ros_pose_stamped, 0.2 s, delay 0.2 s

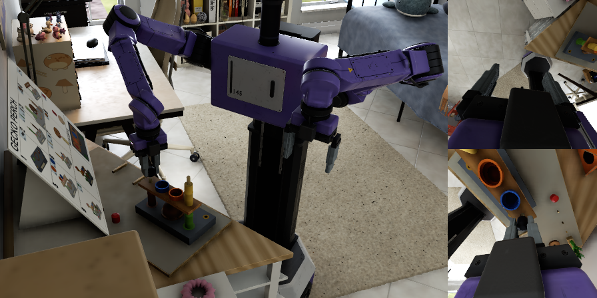R 525 -141 173, 0 -1 -100, 86 -50 0, 23. L 491 310 367, -3 0 -100, -1 -100 0, 94. Base. Camera 1389 581 1006, -72 -40 -56, -51 86 3
right_pose: {position: {x: 0.5251, y: -0.1410, z: 0.1727}, orientation: {x: 0.867, y: 0.499, z: -0.004, w: 0.002}}
right_gripper: {position: 0.0228}
left_pose: {position: {x: 0.4913, y: 0.3099, z: 0.3666}, orientation: {x: 1.000, y: -0.005, z: -0.013, w: 0.000}}
left_gripper: {position: 0.0940}
base: {forward: 0.0000, left: 0.0000, turn_left: 0.000}

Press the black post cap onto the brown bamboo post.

right_pose: {position: {x: 0.5244, y: -0.1416, z: 0.1707}, orientation: {x: 0.867, y: 0.499, z: -0.003, w: 0.003}}
right_gripper: {position: 0.0000}
left_pose: {position: {x: 0.4916, y: 0.3101, z: 0.3663}, orientation: {x: 1.000, y: -0.005, z: -0.013, w: 0.000}}
base: {forward: 0.0000, left: -0.0001, turn_left: 0.000}
